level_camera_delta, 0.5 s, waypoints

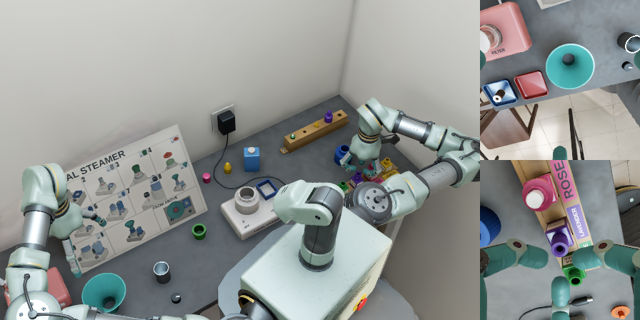R 346 1272 1010, 0 100 0, -33 0 -94, 25, tips 0 -21 133, 18 11 132, -18 11 133. L -419 1093 650, 0 100 0, 70 0 72, 142, tips 0 82 147, 71 -41 147, -71 -41 147. Base. Camera 1378, -1 77 64, 100 2 0

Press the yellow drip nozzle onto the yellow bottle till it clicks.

R467474571500482500501t500500500i500499500m500499500 L500500500 B500500500
